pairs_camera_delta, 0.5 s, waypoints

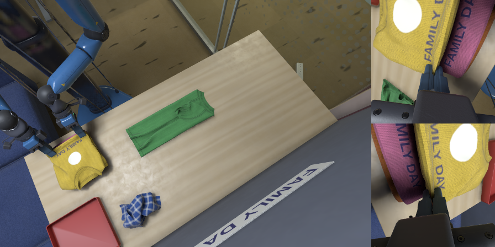R -599 131 920, 34 65 68, 51 48 -71, 6. L -476 47 941, 22 70 67, -52 -50 69, 5. Base. Camera 993, 0 -29 -96

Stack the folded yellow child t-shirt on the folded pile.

R: position x=-5 y=-9 z=+6 rotation rx=+4.7 ry=-2.5 rz=+0.8 | L: position x=-6 y=-9 z=+9 rotation rx=+5.3 ry=-3.3 rz=+1.3 grip=-5 | base forward=+0 left=+0 turn_left=+0.0
